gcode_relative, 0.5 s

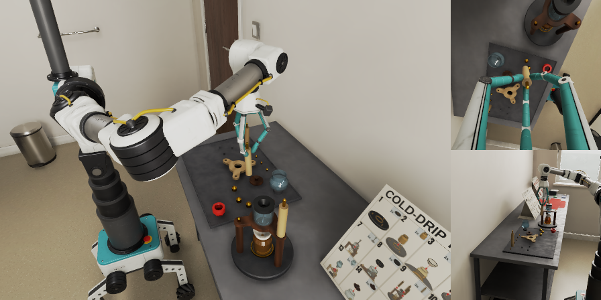R 505 -352 1016, 1 0 -100, -97 24 -1, 16, tips 0 -12 198, 13 8 199, -13 8 199. Base. Camera 230 -982 1497, 25 78 -57, 94 -34 -5

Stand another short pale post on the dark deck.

G91 G1 X-55.5 Y-93.5 Z32.0 A0.0 B0.0 C0.0 S1.0
